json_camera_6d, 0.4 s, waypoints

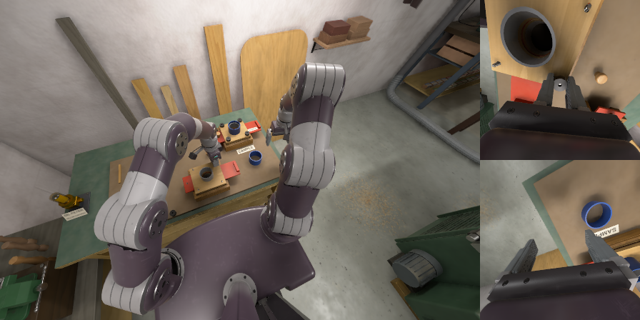R 188 -93 791, 0 53 85, -99 13 -8, 94. L -127 8 798, 0 54 84, -48 -74 47, 26. Base. Camera 1615, 0 -54 -84
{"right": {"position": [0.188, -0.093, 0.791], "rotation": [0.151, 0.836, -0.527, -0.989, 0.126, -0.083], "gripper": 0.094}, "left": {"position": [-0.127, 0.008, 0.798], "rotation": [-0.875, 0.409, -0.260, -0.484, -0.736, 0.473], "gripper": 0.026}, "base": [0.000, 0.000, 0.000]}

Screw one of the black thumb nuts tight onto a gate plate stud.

{"right": {"position": [0.188, -0.093, 0.791], "rotation": [0.151, 0.837, -0.526, -0.989, 0.126, -0.083], "gripper": 0.094}, "left": {"position": [-0.126, 0.008, 0.798], "rotation": [-0.903, -0.364, 0.230, 0.430, -0.763, 0.482], "gripper": 0.000}, "base": [0.000, 0.000, 0.000]}
